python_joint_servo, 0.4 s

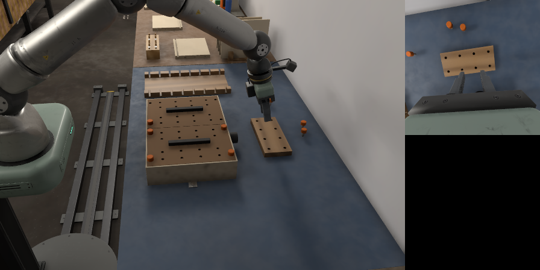R joints -5 50 3 73 -7 44 16, 726 72 869, 23 -2 -97, -8 -100 0, 36. Torso joints 482. Base. Camera 402 -780 1458, 12 79 -60, 99 -14 1
arm.servo_j([-0.088, 0.873, 0.053, 1.266, -0.119, 0.776, 0.272])
arm.gripper.move(0.036)
torso.move(0.482)
base.move(0.000, 0.000, 0.000)

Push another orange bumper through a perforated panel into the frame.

arm.servo_j([-0.128, 1.088, -0.004, 0.889, -0.143, 0.752, 0.332])
arm.gripper.move(0.040)
